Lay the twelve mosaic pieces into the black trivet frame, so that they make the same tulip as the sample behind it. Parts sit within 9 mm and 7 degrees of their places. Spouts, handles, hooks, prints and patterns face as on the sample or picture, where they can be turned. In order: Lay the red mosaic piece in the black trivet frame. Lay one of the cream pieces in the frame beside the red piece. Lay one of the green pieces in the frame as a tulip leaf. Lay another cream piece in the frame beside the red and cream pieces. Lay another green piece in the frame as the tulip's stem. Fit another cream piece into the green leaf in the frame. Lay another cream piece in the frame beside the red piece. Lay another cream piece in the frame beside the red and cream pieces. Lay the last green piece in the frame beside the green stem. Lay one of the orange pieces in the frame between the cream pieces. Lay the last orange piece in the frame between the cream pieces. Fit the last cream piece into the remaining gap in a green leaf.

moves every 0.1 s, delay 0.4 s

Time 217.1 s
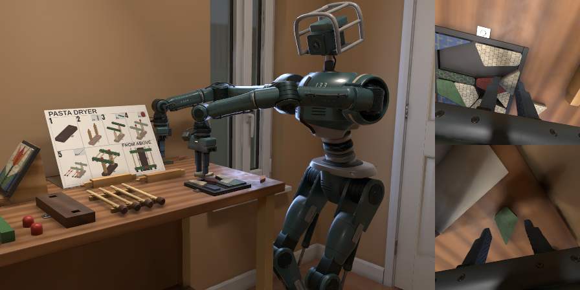C510 R437592707500600500475500597058e502526743 L485591622500600500435500576028e557521606

R499515500 L500509500
R499516500 L500509500
R500512500 L500507501
L500504500
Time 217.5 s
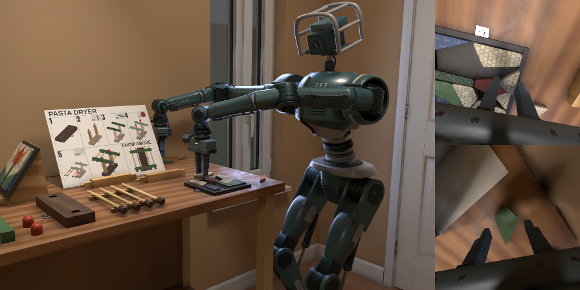C510 R437592707500600500475500597058e502526743 L485593622500600501435499576028e557522606

hold
R500500499
R500500500499500500477 L500500500500500500510
L500499500500500500505
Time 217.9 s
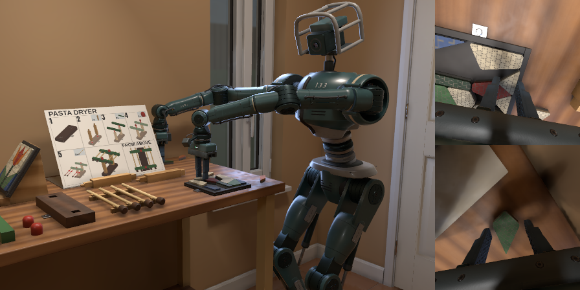C510 R437598707500600500476500597058e502528742 L485596622500600501435499576028e557524606

R500500500500500500500
hold
hold
hold
